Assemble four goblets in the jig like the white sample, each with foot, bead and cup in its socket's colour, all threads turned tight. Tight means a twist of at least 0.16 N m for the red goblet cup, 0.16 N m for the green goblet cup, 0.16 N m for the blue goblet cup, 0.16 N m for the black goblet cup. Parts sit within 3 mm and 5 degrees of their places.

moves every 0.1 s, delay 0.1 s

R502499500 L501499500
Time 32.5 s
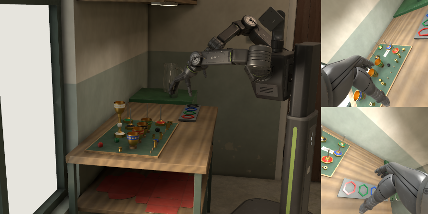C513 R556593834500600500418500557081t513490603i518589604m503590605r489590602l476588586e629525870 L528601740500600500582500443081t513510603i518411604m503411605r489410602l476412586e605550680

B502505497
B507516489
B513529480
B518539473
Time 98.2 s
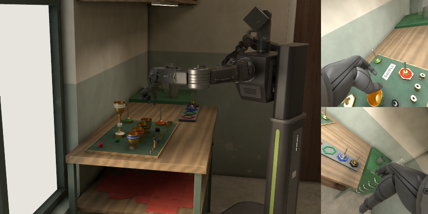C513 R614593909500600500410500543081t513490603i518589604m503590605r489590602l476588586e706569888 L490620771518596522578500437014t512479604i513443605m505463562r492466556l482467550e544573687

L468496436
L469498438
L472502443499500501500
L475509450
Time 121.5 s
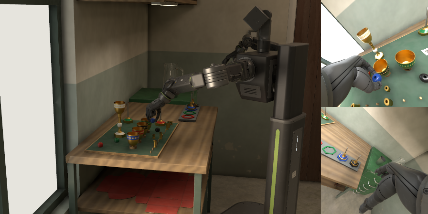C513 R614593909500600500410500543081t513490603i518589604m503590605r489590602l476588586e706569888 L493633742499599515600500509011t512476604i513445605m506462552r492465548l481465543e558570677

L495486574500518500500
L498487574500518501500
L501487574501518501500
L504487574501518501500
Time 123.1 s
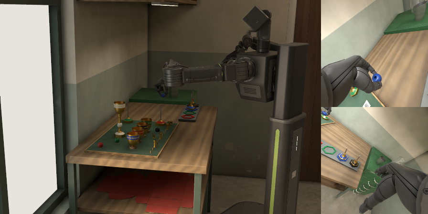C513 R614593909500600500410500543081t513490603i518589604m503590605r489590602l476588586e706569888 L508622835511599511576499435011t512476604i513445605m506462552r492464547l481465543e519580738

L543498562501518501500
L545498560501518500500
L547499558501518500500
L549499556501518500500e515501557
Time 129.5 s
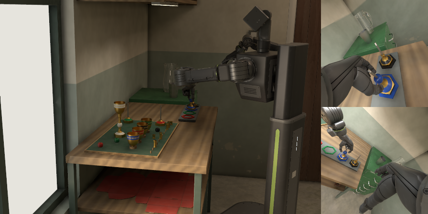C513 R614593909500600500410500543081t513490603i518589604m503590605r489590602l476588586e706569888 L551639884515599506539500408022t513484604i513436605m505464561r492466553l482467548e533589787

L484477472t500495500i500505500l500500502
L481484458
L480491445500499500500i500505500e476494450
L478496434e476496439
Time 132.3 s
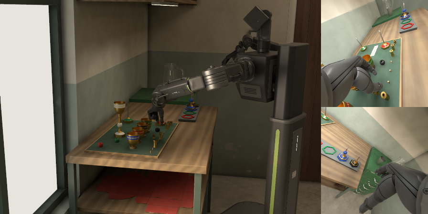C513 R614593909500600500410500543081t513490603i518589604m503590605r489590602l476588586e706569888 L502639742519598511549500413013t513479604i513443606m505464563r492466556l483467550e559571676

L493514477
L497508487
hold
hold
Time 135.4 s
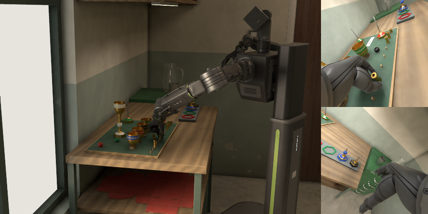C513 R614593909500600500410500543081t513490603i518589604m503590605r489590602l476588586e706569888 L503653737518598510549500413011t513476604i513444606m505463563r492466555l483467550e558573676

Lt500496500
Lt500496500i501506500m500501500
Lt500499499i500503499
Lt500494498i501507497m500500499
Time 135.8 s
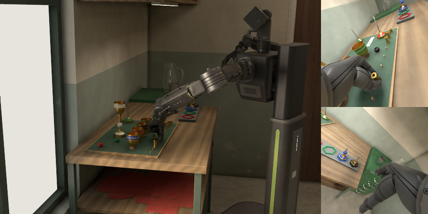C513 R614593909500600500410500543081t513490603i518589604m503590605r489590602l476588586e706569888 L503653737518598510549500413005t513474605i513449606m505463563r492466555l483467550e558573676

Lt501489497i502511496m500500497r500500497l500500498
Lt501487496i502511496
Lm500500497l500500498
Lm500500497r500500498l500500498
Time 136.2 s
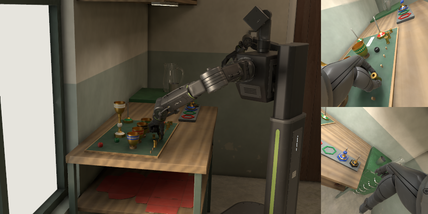C513 R614593909500600500410500543081t513490603i518589604m503590605r489590602l476588586e706569888 L503653737518598510549500413003t513472604i514450605m505463560r492466553l482467548e558573676

Li502511496r500500498
Lm500500497r500500498l500500498
hold
Lm500500498r500500498l500499498
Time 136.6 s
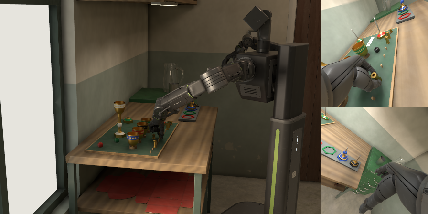C513 R614593909500600500410500543081t513490603i518589604m503590605r489590602l476588586e706569888 L503653737518598510549500413003t513472604i514450605m505463557r492466550l482467546e558573676

Lm500500498r500500498
L501495500
L501486500
L502475503t502489497m500499498r499499499l500499499
L504465509
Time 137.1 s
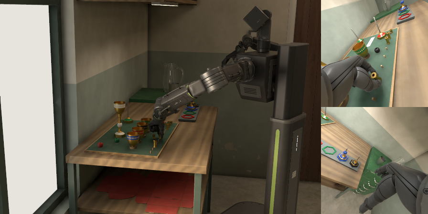C513 R614593909500600500410500543081t513490603i518589604m503590605r489590602l476588586e706569888 L503652737518598510549500413003t513472604i514450605m505463554r492466549l482466544e559573676

L508461522
L512462537
L517468551i501511496r500499499
L520477562e482501509
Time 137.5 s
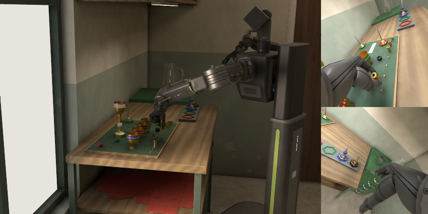C513 R614593909500600500410500543081t513490603i518589604m503590605r489590602l476588586e706569888 L505641742518598510549500413004t514472604i514450605m505462553r491465548l482465543e561570675

L521484567501501500500
L522488570
L522490570501501500500
L523490571501501500500
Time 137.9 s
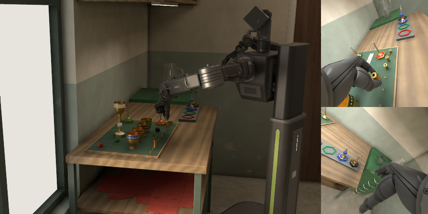C513 R614593909500600500410500543081t513490603i518589604m503590605r489590602l476588586e706569888 L511635762518598510549499413004t514472604i513450605m505462553r491465547l482465543e554571679

L523491570501501500500
L523491570
L523491570501501500500
L522490570
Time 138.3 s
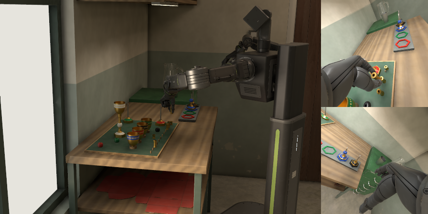C513 R614593909500600500410500543081t513490603i518589604m503590605r489590602l476588586e706569888 L517633782519598509548499412004t514472604i513450605m505462553r491465547l482465543e541575689

L523490571501501501500
L522490570501501501500
L523491570e467512568
L522491570501501500500e472510572
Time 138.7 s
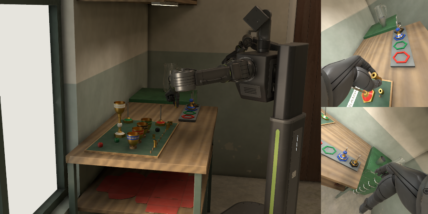C513 R614593909500600500410500543081t513490603i518589604m503590605r489590602l476588586e706569888 L525630807518598509546500411004t514472604i513450605m505462553r491465547l482465543e528580707

L522491570e477506574
L522491570500501500500
L523491570
L522490569500501501500t500489496r500499500
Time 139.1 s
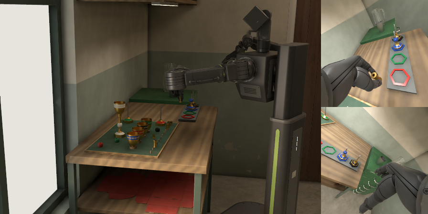C513 R614593909500600500410500543081t513490603i518589604m503590605r489590602l476588586e706569888 L532627829519598509545500411004t514472604i513450605m505462553r491465547l482465543e520583730

L523490569501501501500
L522491569e506498572
L522491569501501500500
L521491568501501500500
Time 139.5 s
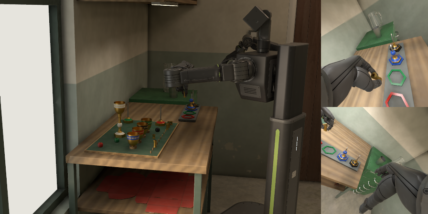C513 R614593909500600500410500543081t513490603i518589604m503590605r489590602l476588586e706569888 L538625849519598509544499410003t514472604i513450605m505462553r492464547l482465543e519583754

L520492563
L518493557
L514494547
L511495536
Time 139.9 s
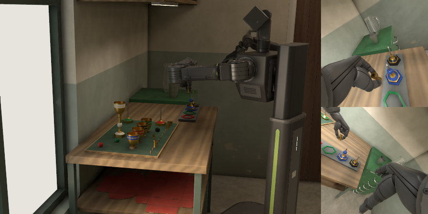C513 R614593909500600500410500543081t513490603i518589604m503590605r489590602l476588586e706569888 L546622873519598508543499410003t514472604i513450605m505462553r492464547l482465543e525582775

L507496523
L503497512
hold
hold
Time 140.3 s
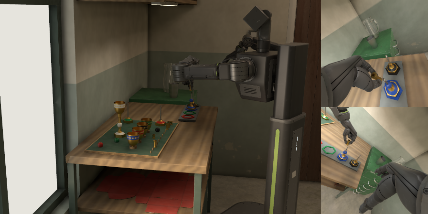C513 R614593909500600500410500543081t513490603i518589604m503590605r489590602l476588586e706569888 L549621883519598509543500410003t514472604i513450605m505462553r492464547l482465543e530582784

Lt499489496
hold
hold
hold
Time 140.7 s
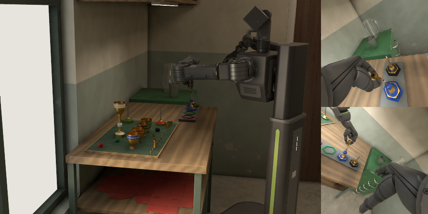C513 R614593909500600500410500543081t513490603i518589604m503590605r489590602l476588586e706569888 L549620883519598509543500410003t513472604i513450605m505462553r492464547l482465543e530582785

L500500498
L499500497
hold
hold
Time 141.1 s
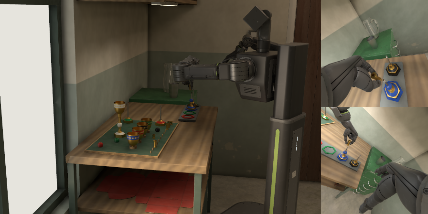C513 R614593909500600500410500543081t513490603i518589604m503590605r489590602l476588586e706569888 L549621883519598509544500410003t513472604i513450605m505462553r492464547l482465543e530582785

hold
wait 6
L504501501
L507504503
L508506504
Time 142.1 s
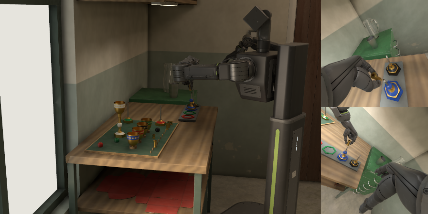C513 R614593909500600500410500543081t513490603i518589604m503590605r489590602l476588586e706569888 L549621883519598509543500410003t513472604i513450605m505462553r492464547l482465543e530582784

L506506502
L503505501
L501504499
L500504499
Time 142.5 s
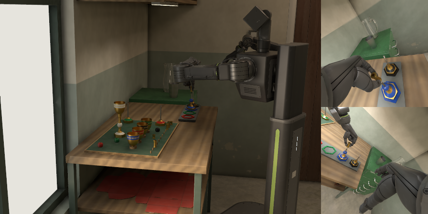C513 R614593909500600500410500543081t513490603i518589604m503590605r489590602l476588586e706569888 L551623884519598509544500410003t513472604i513450605m505462553r492464547l482465543e531583786

L500505498t502489497
Le500499500
hold
hold
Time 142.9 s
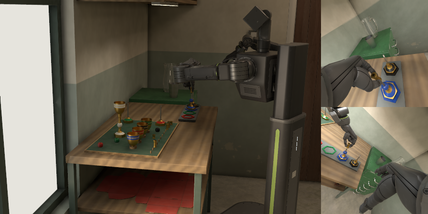C513 R614593909500600500410500543081t513490603i518589604m503590605r489590602l476588586e706569888 L551625884519598509544500410004t514472604i513450605m505462553r492464547l482465543e531584786

hold
hold
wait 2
L500506499
L500512499
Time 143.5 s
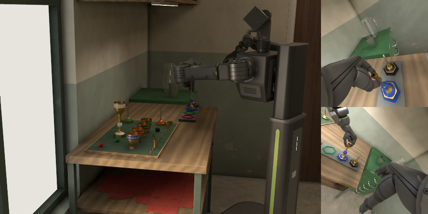C513 R614593909500600500410500543081t513490603i518589604m503590605r489590602l476588586e706569888 L551625884519598509544500410004t514472604i513450605m505462553r492464547l482465543e531583786

L501520499
L501523498
L500521498
L500517498t500491497i501508497
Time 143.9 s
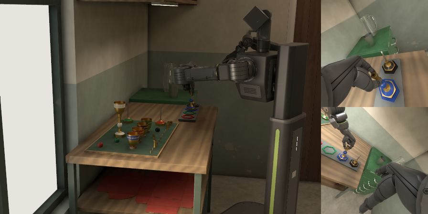C513 R614593909500600500410500543081t513490603i518589604m503590605r489590602l476588586e706569888 L551630884519598509544500410004t514472604i513450605m505462553r492464547l482465543e532586786

Lt500497499i500503499
L500505499t500501500i500499500
L500502499t500501500i500499500
Lt500502500i500498500
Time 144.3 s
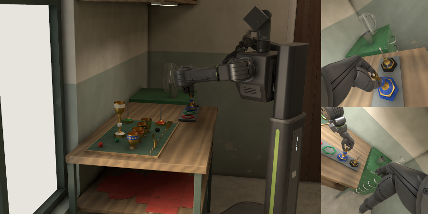C513 R614593909500600500410500543081t513490603i518589604m503590605r489590602l476588586e706569888 L551634884519598509543500410006t514474604i513449605m505462553r492464547l482465543e532589786

Lt500502500i500498500
Lt500505500i500495500m500500501r500501501l500501501
Lt500504500m500500502r500500503l500501503
Lt499503500m500501506r500501504
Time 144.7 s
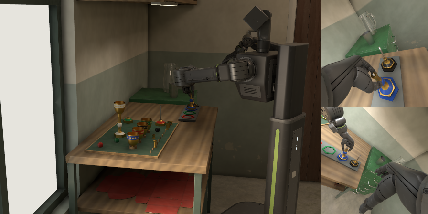C513 R614593909500600500410500543081t513490603i518589604m503590605r489590602l476588586e706569888 L551635884519598509544500410011t514477604i513445605m505462553r492464548l482466544e532589786

L498494498i499498500m500500505r500501502l501502503
L495486496m500500504r500502503l501502503
L489478492m500499503r500501503
L482473486m500500502r500501503
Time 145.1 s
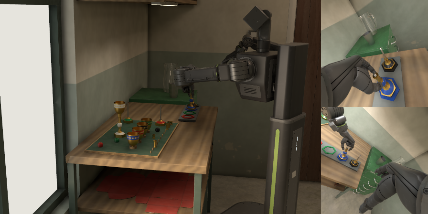C513 R614593909500600500410500543081t513490603i518589604m503590605r489590602l476588586e706569888 L550633884519598509544500410014t513479604i513442605m505463558r492466551l482468547e532588785

L472476478500499500500t500506500i500495500m500500502l500500501e485486478
L461483468500498499500t500511500i500489500r500500502e481490467
L452491460501496498500t500516500i500485500m500500501e479494457
L446496454501495498500t500516500i500484500m500500501l500499501
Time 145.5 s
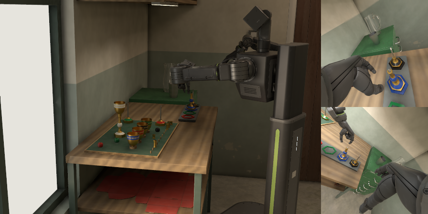C513 R614593909500600500410500543081t513490603i518589604m503590605r489590602l476588586e706569888 L541626877519598510545500411026t513486604i512434605m505463561r492467555l482468549e527584779

L443498451501494497500m500501501
L442499450501493497500m500501501
L441499450501493497500
L442498450502493498500e492499451
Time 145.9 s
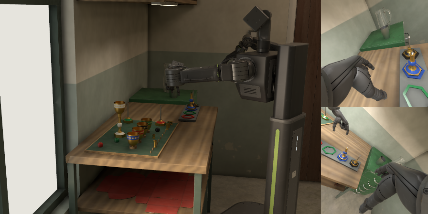C513 R614593909500600500410500543081t513490603i518589604m503590605r489590602l476588586e706569888 L523625863521597513551500414045t513500604i512421605m505463562r492466555l482467550e521584763

L442499450501493498500e495498454
L442498450502493498500e497498457
L441499450501493497500e499497461
L441499450502493497500
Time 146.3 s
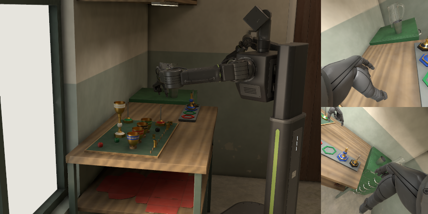C513 R614593909500600500410500543081t513490603i518589604m503590605r489590602l476588586e707569888 L507625849522596516556500417045t513500604i512421605m505464562r492466555l482467550e519584748

L441498450502493498500
L442498450502493498500
L442498450502493498500
L442499449502493498500
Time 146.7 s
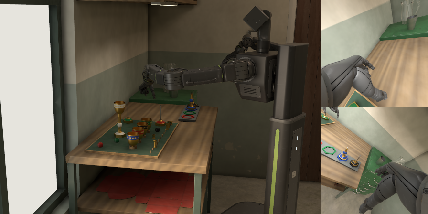C513 R614593909500600500410500543081t513490603i518589604m503590605r489590602l476588586e706569888 L485625832524595520563500422045t513500604i512421605m505464562r492466555l482467550e519584737

L442499450502493498500
L443499451502493498500
L447499454501494498500e500497501
L452499458501495499500
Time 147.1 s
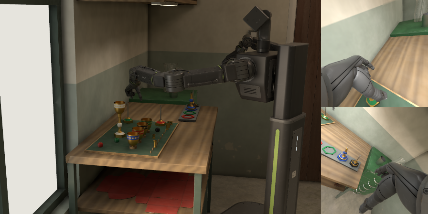C513 R614593909500600500410500543081t513490603i518589604m503590605r489590602l476588586e706569888 L467624817525594524569500427045t513500604i512421605m505464562r492466555l482467550e520585732

L461499465501496500500
L470499473
L480499482
L489499490
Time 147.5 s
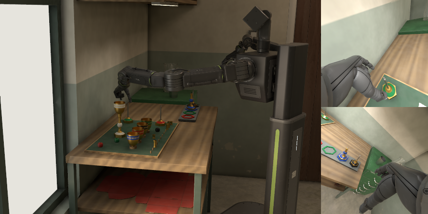C513 R614593909500600500410500543081t513490603i518589604m503590605r489590602l476588586e706569888 L454624806525593526571500430045t513500604i512421605m505464562r492466555l482467550e519584734

hold
hold
hold
hold
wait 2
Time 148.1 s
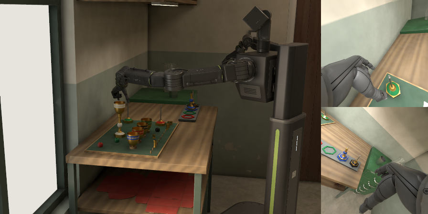C513 R614593909500600500410500543081t513490603i518589604m503590605r489590602l476588586e706569888 L452624805525593526572500430045t513500604i512421605m505464562r492466555l482467550e519584736

L502499500
hold
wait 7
L503507501
L505515503
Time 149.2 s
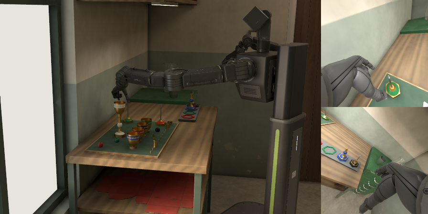C513 R614593909500600500410500543081t513490603i518589604m503590605r489590602l476588586e706569888 L452624805525593526572500430045t513500604i512421605m505464562r492466555l482467550e519584735

L508528506
L510537509
L511545511
L512549511
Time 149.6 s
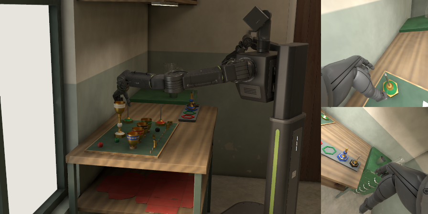C513 R614593909500600500410500543081t513490603i518589604m503590605r489590602l476588586e706569888 L454631807525593526572500430045t513500604i512421605m505464562r492466555l482467550e520587736

L511547509
L509542507
L506533504
L504526503t500498500i500502500
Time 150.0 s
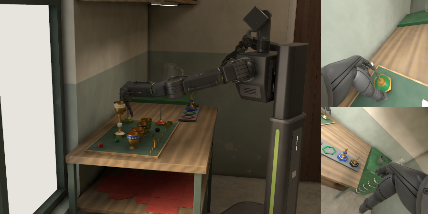C513 R614593909500600500410500543081t513490603i518589604m503590605r489590602l476588586e706569888 L457646810525593526572500430045t513500604i512421605m505464562r492466555l482467550e521594738

L502517500t500494501i500504501
L501511500t500498500i500501500
Lt500495500i500504500
Lt500490500i501509500m500500498r500500498l500500498
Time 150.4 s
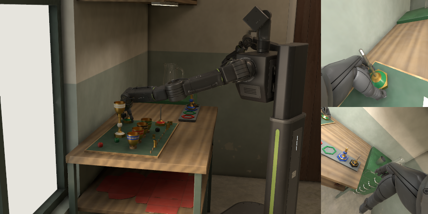C513 R614593909500600500410500543081t513490603i518589604m503590605r489590602l476588586e706569888 L458653811525593526572500430040t513497605i512424606m505464562r492466555l482467550e522597740

Lt500502500i500499500m499500500r500499500l501500500
Lt500501500i500499500m500500501r500500501l500500501
Lt500498500i500503500m500500501r500500501l500500501
Lt501486499i501514499m500500498r500500498l500500499
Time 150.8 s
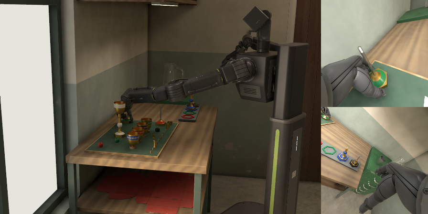C513 R614593909500600500410500543081t513490603i518589604m503590605r489590602l476588586e706569888 L458654811525593526572500430037t513495605i513426606m505464562r492466555l482467550e522598740

Lt500500499i500498500m500499500r499500500l501500500
Lt500498500i500501500
Lt500489499i500510499m500500499r500500499l500500499
Lt501479497i501520497m500500497r500500497l500500498
Lt501478496i502521496
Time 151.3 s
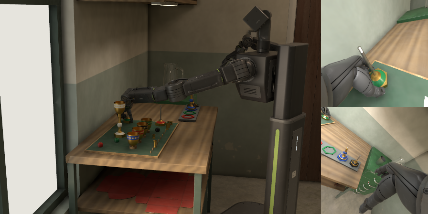C513 R614593909500600500410500543081t513490603i518589604m503590605r489590602l476588586e706569888 L458654811525593526572500430031t513490604i512430606m505463561r491466554l482467549e522598740

Lt502476495i503523495m500500497r500500498l501500498
Lm500500497r500500498
Li502523496r500500498l501500498
Lm500500497r500500498l500500498
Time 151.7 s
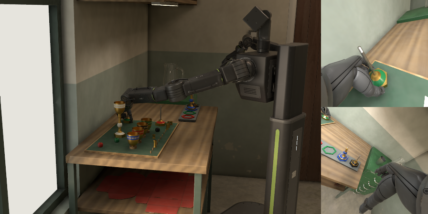C513 R614593909500600500410500543081t513490603i518589604m503590605r489590602l476588586e706569888 L458654811525593526572500430030t513489604i513431605m505463557r491466551l483467546e522598740

hold
Lm500500498r500499498l500500498
hold
L502494500m500499498r500499498l500499499
L502486500
L506476502e497486490
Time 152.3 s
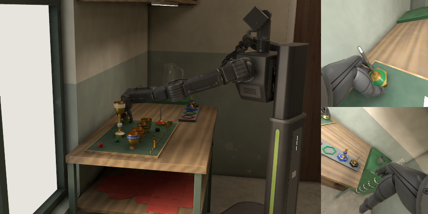C513 R614593909500600500410500543081t513490603i518589604m503590605r489590602l476588586e706569888 L458654811525593526572500430030t513489604i513430605m505462553r492465548l482466544e522598740

L513468505
L524463512500499500500r500499499l500499499
L536462518
L547467524
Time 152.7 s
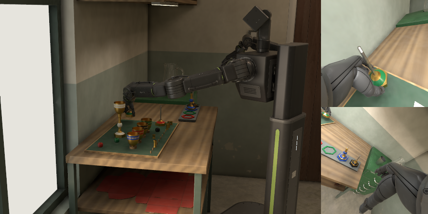C513 R614593909500600500410500543081t513490603i518589604m503590605r489590602l476588586e706569888 L462644813524594526572500431030t513489604i513430605m505462553r492465547l482465543e521593735

L555477529500499499500
L559487532
L562494533501499499500e499495498
L563497534501499499500e499498503
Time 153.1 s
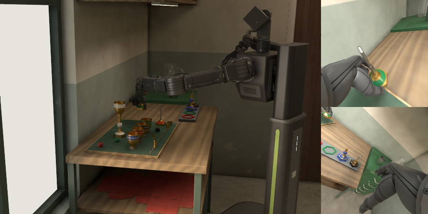C513 R614593909500600500410500543081t513490603i518589604m503590605r489590602l476588586e706569888 L478637822524594526573500432030t513489604i513430605m505462553r492464547l481465543e521588729

L564498534501499500500e498500509
L564498534500499500500
L564499534500499500500
L563499533
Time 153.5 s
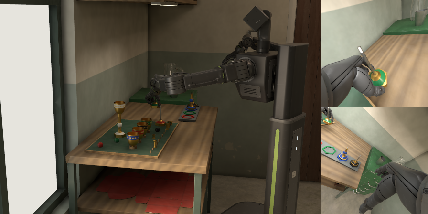C513 R614593909500600500410500543081t513490603i518589604m503590605r489590602l476588586e706569888 L498637833523594526574500433030t513489604i513430605m505462553r492464547l481465543e521588731

L563499534501498499500
L562499533
L563499533e501511538
L561502533e503512541
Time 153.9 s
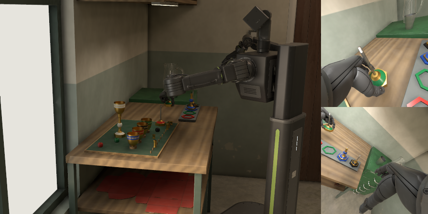C513 R614593909500600500410500543081t513490603i518589604m503590605r489590602l476588586e706569888 L518637844523593527575500434030t513489604i513430605m505462553r492464547l481465543e520592739

L559507532500499500500e505513542
L553514528
L546519523
L536520518
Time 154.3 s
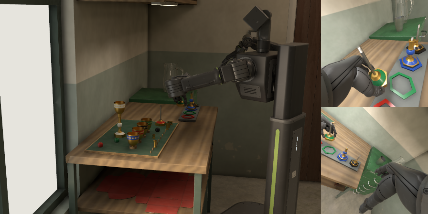C513 R614593909500600500410500543081t513490603i518589604m503590605r489590602l476588586e706569888 L536640854523593527576500435030t513489604i513430605m505462553r492464547l481465543e522596752

L527518513
L518513508
L510507504
hold
